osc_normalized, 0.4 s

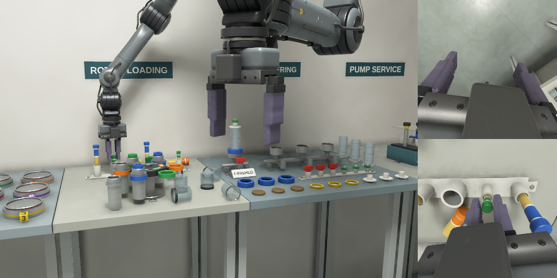R 191 -572 77, 0 0 -100, 95 -33 0, 22. L 505 294 301, 0 0 -100, 0 -100 0, 94. Base. Camera 957 655 394, -71 -68 -18, -69 72 0

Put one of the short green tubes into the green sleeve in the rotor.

[0.001, 0.002, 0.032, 0.000, 0.000, 0.000, 0.79, 0.000, 0.000, 0.000, 0.000, 0.000, 0.000, -1.00, 0.000, 0.000, 0.000]
